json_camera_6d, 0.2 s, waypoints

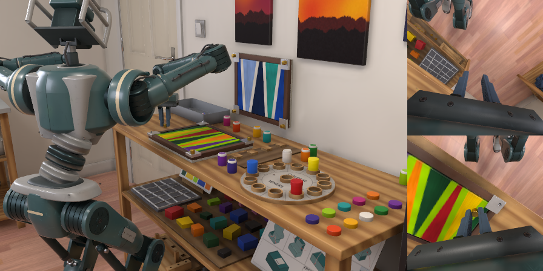R -155 -49 1767, 3 96 28, -98 -3 21, 15. L -552 -126 1888, 2 96 29, -90 -11 42, 30. Base. Camera 541, -3 -96 -29
{"right": {"position": [-0.155, -0.049, 1.767], "rotation": [-0.208, 0.279, -0.937, -0.978, -0.032, 0.208], "gripper": 0.015}, "left": {"position": [-0.552, -0.126, 1.888], "rotation": [-0.434, 0.270, -0.859, -0.901, -0.106, 0.422], "gripper": 0.030}, "base": [0.000, 0.000, 0.000]}

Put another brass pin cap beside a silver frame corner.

{"right": {"position": [-0.194, -0.049, 1.792], "rotation": [-0.208, 0.284, -0.936, -0.978, -0.038, 0.206], "gripper": 0.000}, "left": {"position": [-0.552, -0.125, 1.888], "rotation": [-0.434, 0.270, -0.860, -0.901, -0.105, 0.422], "gripper": 0.030}, "base": [0.000, 0.000, 0.000]}
